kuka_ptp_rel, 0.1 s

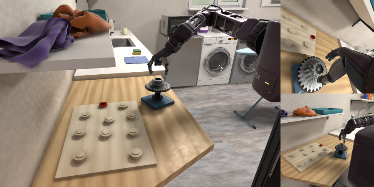R joints 122 68 -126 131 57 -72 85, 446 -248 1042, -1 -1 -100, 96 -27 0, 59, tips 12 4 105, 20 75 106, 5 75 106, -8 33 56, -17 33 50. Torso joints 703. Base. Camera 467 586 1335, 7 -90 -44, -100 -8 0

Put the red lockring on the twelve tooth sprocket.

PTP_REL {A1 -0.03, A2 -0.12, A3 0.02, A4 -0.02, A5 0.01, A6 -0.03, A7 0.09}
GRIP(58.6)
SET_base({forward -1.2, left -14.0, turn_left 0.73})
